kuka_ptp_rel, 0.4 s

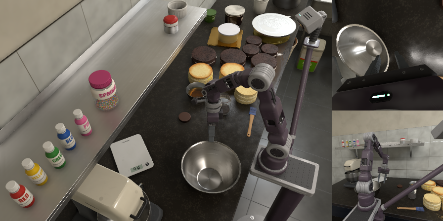R joints 0 18 -5 117 18 53 -38, 392 -5 1022, -9 23 -97, 36 -90 -25, 48. Camera 174 739 2071, 34 -57 -75, -89 -45 -6

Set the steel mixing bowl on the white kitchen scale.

PTP_REL {A1 -0.14, A2 1.45, A3 0.41, A4 1.64, A5 0.89, A6 -3.05, A7 -0.78}
